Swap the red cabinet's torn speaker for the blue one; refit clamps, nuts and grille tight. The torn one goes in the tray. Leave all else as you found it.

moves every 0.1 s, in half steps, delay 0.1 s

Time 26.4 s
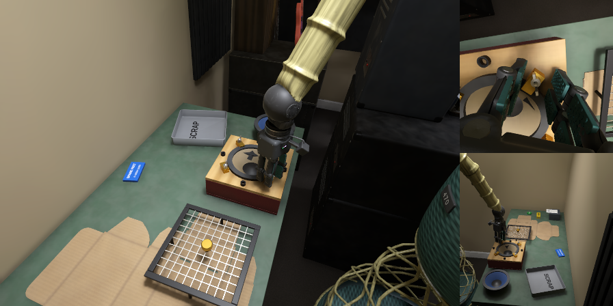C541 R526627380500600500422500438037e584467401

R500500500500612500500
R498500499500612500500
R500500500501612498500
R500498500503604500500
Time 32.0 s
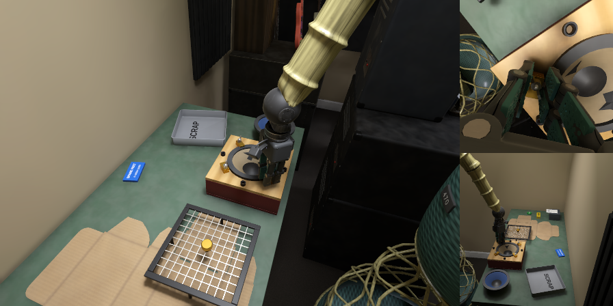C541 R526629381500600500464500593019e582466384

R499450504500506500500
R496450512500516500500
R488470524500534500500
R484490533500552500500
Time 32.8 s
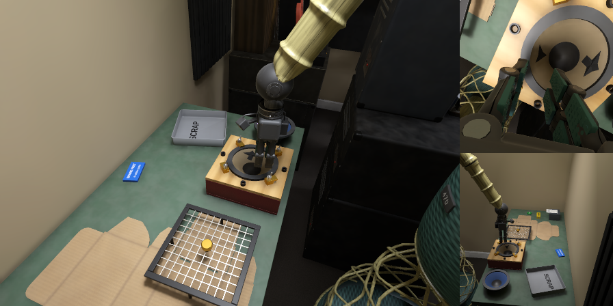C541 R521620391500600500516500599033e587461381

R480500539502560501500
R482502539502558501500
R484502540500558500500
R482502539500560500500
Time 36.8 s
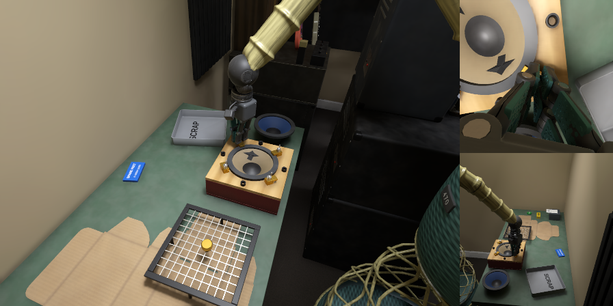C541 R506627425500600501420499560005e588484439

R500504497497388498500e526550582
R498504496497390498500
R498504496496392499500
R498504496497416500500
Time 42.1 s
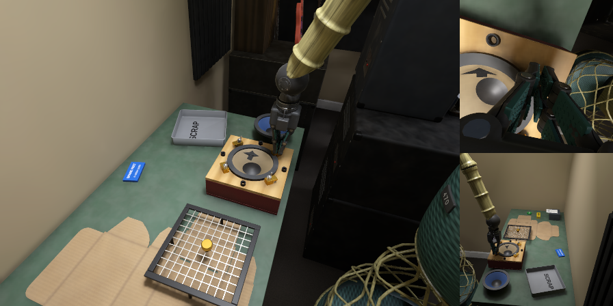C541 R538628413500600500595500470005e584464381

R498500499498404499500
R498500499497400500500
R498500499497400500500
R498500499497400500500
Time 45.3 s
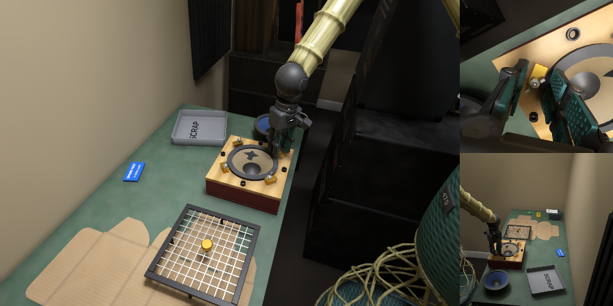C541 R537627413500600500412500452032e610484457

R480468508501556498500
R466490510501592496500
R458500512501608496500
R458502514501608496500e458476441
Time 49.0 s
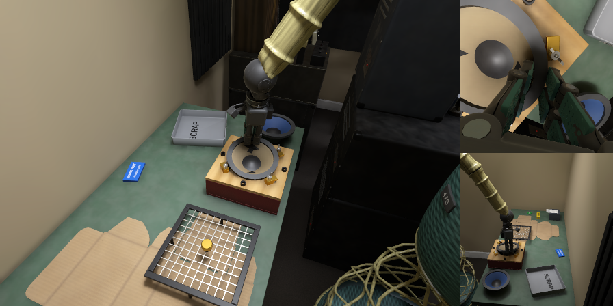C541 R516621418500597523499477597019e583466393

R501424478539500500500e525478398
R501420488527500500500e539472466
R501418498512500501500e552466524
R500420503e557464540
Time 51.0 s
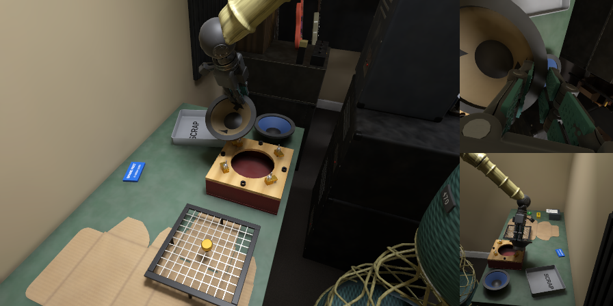C541 R502593436529585543545448572019e577470387

R439500594502572501500e428594574
R439500594502572501500e432604579
R440504592502570501500e438614584
R443518584504566501500e446622584
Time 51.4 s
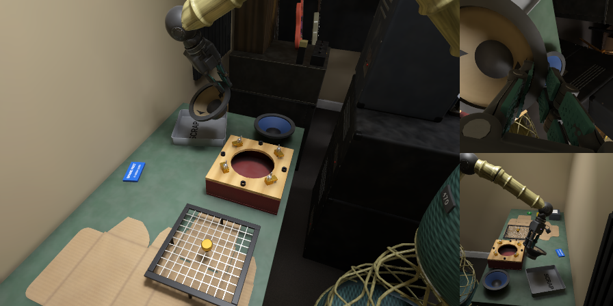C541 R489593456548585521576447537019e561491403

R451540573503558500500
R469568547502536501500
R488590521500516503500
R497592500501504508500
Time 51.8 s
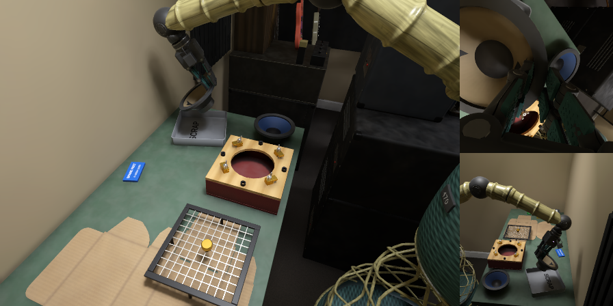C541 R479606472554584500584446502019e549520420

R500588497502498518500
R502578497500498534500
R508566499499498546500
R518546498499498550500
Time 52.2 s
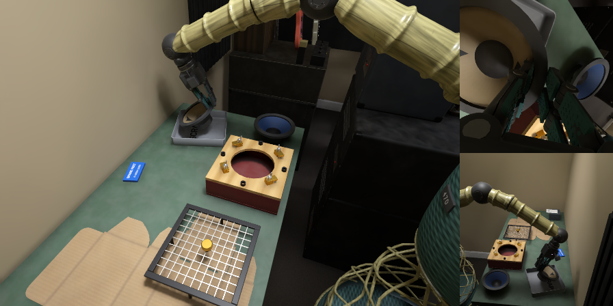C541 R479624473543590500590457501019e550520422

R528534495500498549500
R529530494500498544500e565428536
R530528496499498536500e560448540
R522520496499498526500e545466534
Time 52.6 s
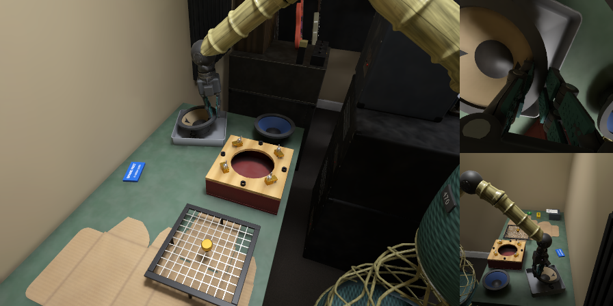C541 R483634473510600500600490501019e563504428

R516512494499500519500
R507504493
R503502495500498503514
hold
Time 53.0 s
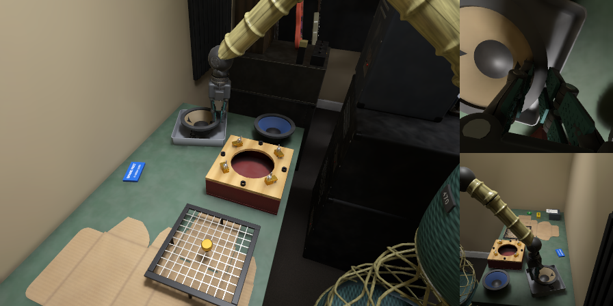C541 R487637472496600500600504501020e569499434

hold
R500498500
R500494500
R498480499
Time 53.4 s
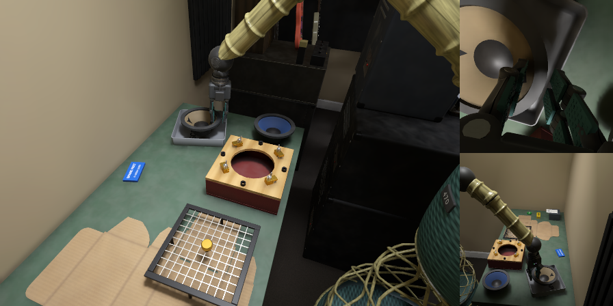C541 R487638473495600500600505501033e569499434

R501462498
R504430498
R513410495501500498500
R554428482501498496500
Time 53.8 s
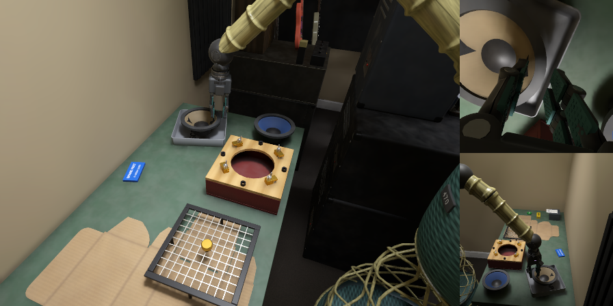C541 R487629473495600500600505501033e572494432

R598466472500496490500e555436485
R621492468499496487500
R621502468499496487500
R608504468500496490500
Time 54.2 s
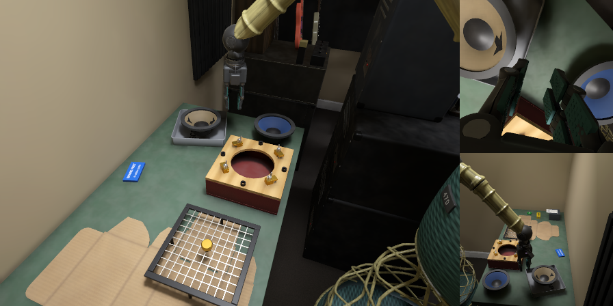C541 R508620467501600500600499504033e585477427

R587504473500496490500
R562504482
R537504489
R519502494500500497500
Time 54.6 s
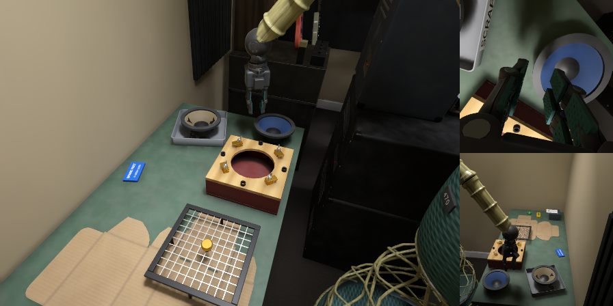C541 R524620462505600501600495506033e590472424

hold
hold
hold
R497514500
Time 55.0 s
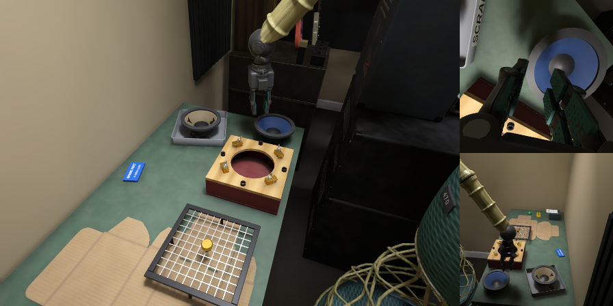C541 R526621462507600500600493506033e591472424

R497528500
R496546502e477528518
R494558505e472536522
R495560504e469538520
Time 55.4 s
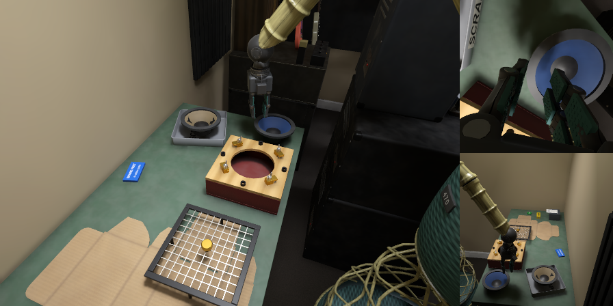C541 R525628462507600500600493506033e586477427

R497554500
R498538499
R501522498
R500510500
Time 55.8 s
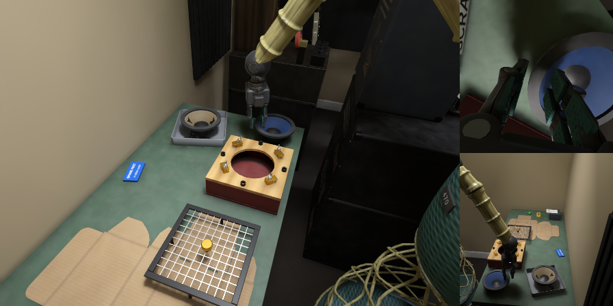C541 R525638463507600500600493506033e582482429

R500502500500500500467
hold
hold
hold
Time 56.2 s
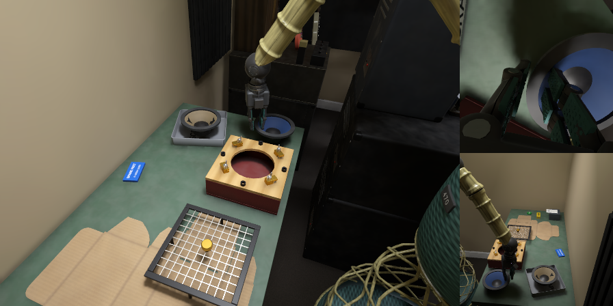C541 R525639463507600500600493506022e581483429

hold
R503498500500498503500
R503492500500498510500
R503480500499500519500
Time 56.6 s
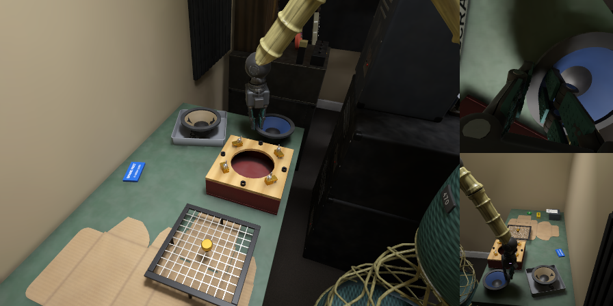C541 R525639463506600500600494506019e582482430

R503466500499500529500
R504458501498500538500
R507454500496500544500
R507448500495500548500
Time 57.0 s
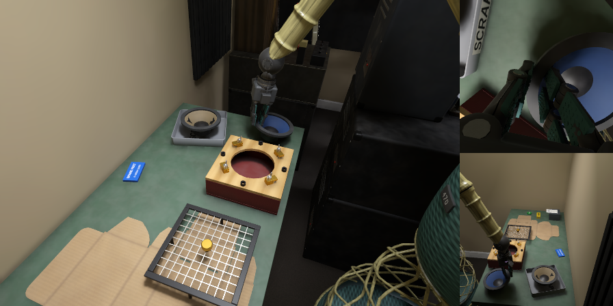C541 R525633463484599500598516507019e596476437

R507444500495500545500
R504432498496500534500
R502418497498500520500
R500406497500500510500
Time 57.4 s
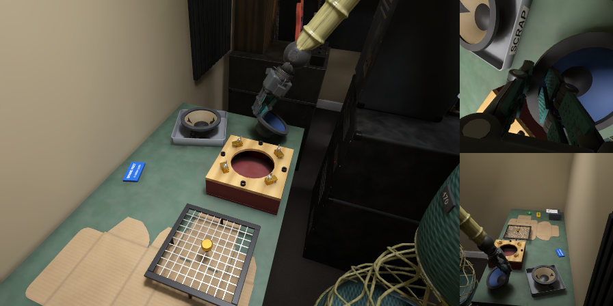C541 R526620463451587497587549505019e629473454

R500400497
R500402497
R500412500
R500436500e532478479
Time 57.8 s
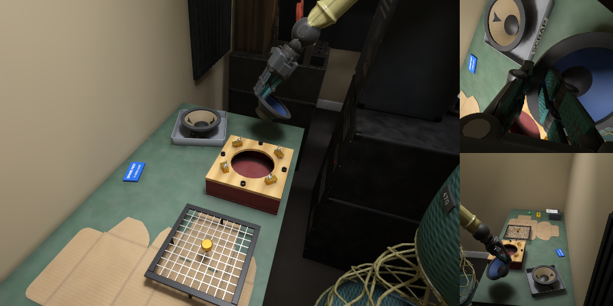C541 R526602463448586497585552506019e638466449

R500458500e521488488
R500480500
hold
hold
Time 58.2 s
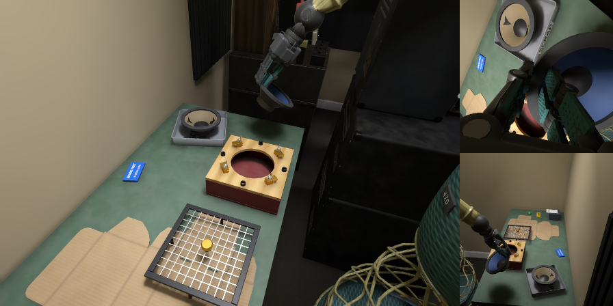C541 R526593463448585497585552506019e643463445

hold
R498496489500496497500
R494496474500492497500
R487496449501484498500
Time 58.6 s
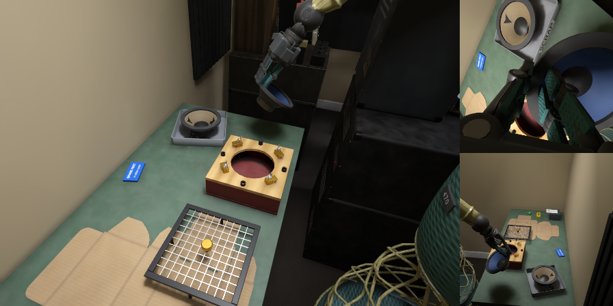C541 R526593461449586495585551508019e643463446

R481494426500476500500
R476494402498468499500
R472496387498464499500
R468498382500462500500
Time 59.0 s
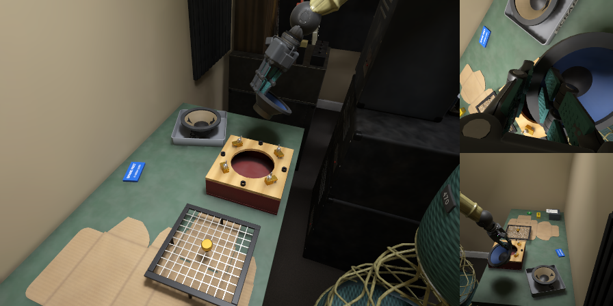C541 R521592444450586486582552523019e641464447

R468496379500460500500
R470496379498458499500e460524518
R470496379498458499500e456526518
R469496380500460500500e448524512
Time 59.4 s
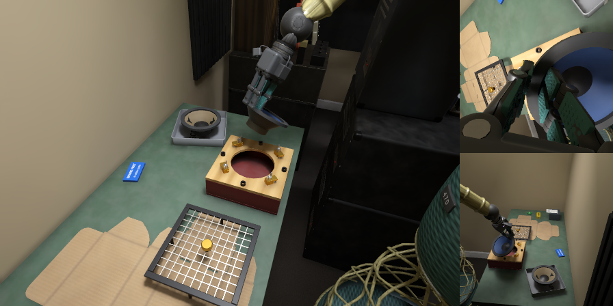C541 R514592418457586472572552546019e633467448

R470498386500462500500e442524506
R477514408498470499500e441526505
R485530438498480499500
R492534470500488500500
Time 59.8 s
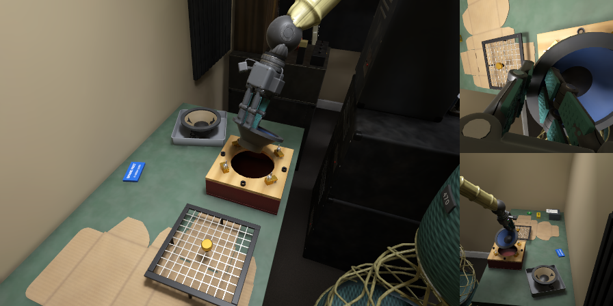C541 R509595397465586462559552562019e621472450

R499526492
R503512500
hold
hold
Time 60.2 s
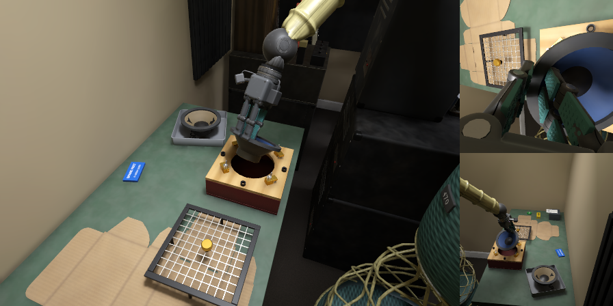C541 R508600394466585460556552564019e615476451

hold
R501506498
R503520500
R503540502504502498500
R503554502509502494500
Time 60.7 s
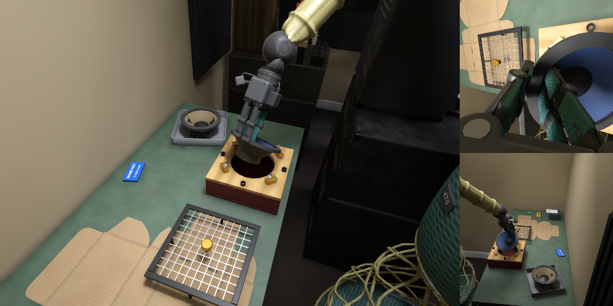C541 R508602394466585461556552564019e613476451

R497560493519500484500e428492439
R489558485528500474500e407484403
R484548481531500473500e404478379
R487538484528500478500e419482382
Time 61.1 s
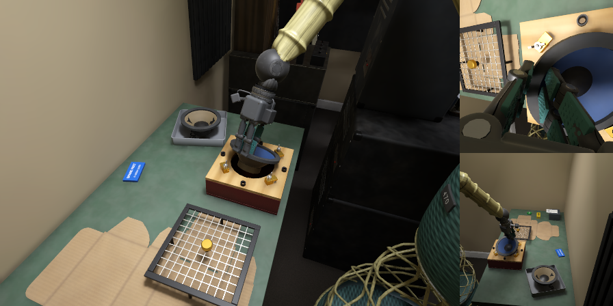C541 R507616394475593471561538569019e599476440

R493524490519500484500e445490412
R498512496511500491500e466496444
R498504499e485496472
R501498498504500498500
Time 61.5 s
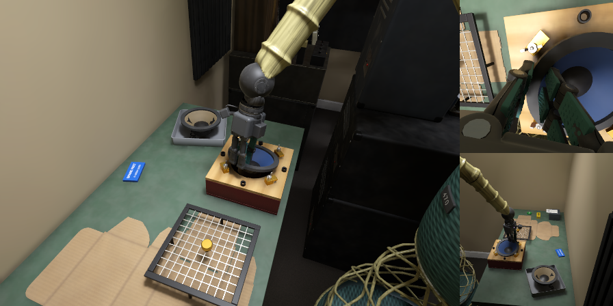C541 R505622391487598485565520573019e586474421

hold
hold
R498504499506500495500
R496516495514500488500
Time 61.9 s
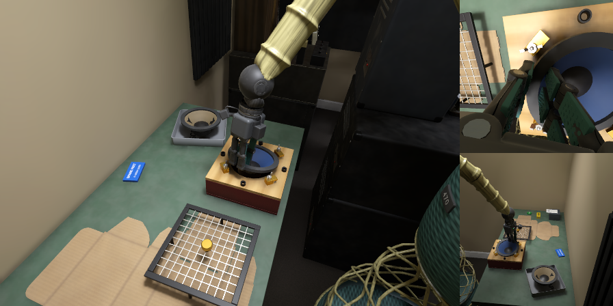C541 R505623391487598486565519573019e586473420

R494528491520500482500
R494534491524500480500
R497530493522500483500
R500520497515500489500
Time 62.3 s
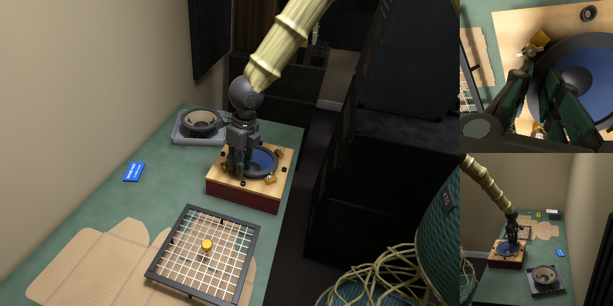C541 R504629390498600498566503575019e576475405

hold
R500504500501498498513
R500502500
hold
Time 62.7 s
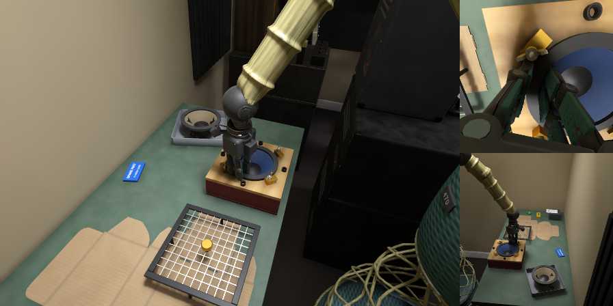C541 R504632389503600504566495575024e572477397

hold
R501498498
R501484498
R500464500
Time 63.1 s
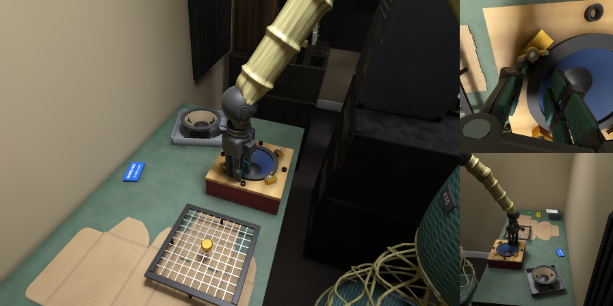C541 R504632389503600504566495575033e571477397

R500446500500494500500
R500442500500484500500
R496462502498466499500e527490538
R493484503498448499500e514506554
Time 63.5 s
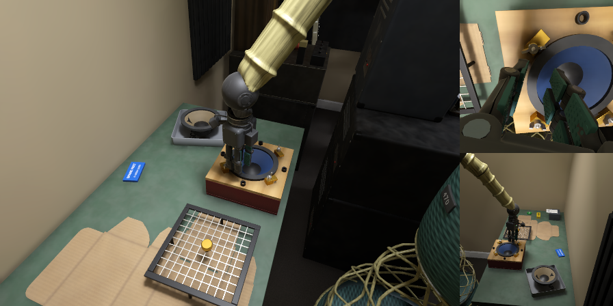C541 R504622389503600504562495579032e577472399

R490498503497442500500
R490498503499440502500
R492498501500440500500
R493500500498440499500
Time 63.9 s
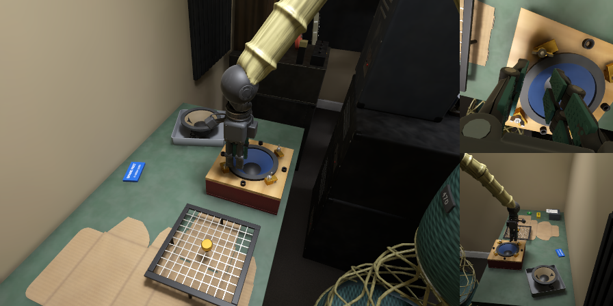C541 R502620390501600504520495598032e580474412

R492500501498440499500e504524557
R492500504497442500500
R493500503497442500500
R492500501498440499500
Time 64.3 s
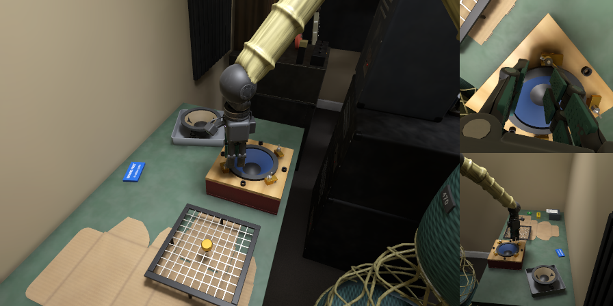C541 R501620391500600504481496598032e580478421

R492502501498442499500
R492502501498442499500
R493500500500440500500e503530548
R494502501500440500500
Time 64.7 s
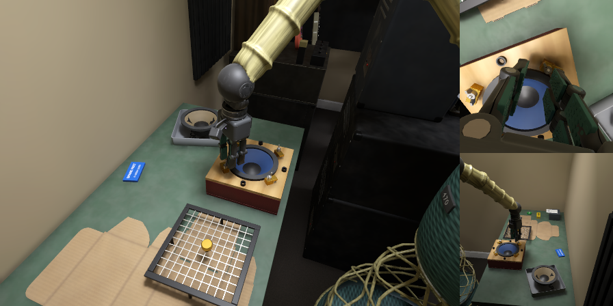C541 R499620391499600502440498580032e581484431

R492502501498442499500
R492502501498438499500
R489502502498420499500
R489502502498404499500e498554555
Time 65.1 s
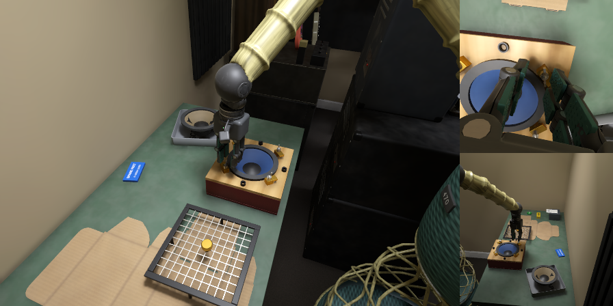C541 R497620391499600501411498546032e581491440

R488502504500404497500e499554550
R489504505500414497500e497546539
R492502501498434499500e497534525
R496500499500454500500
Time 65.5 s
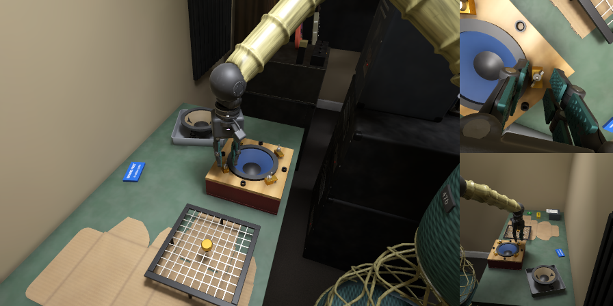C541 R495621392500600500402500479032e580502450

R497500500500476500500
R498500499500492500500
hold
hold
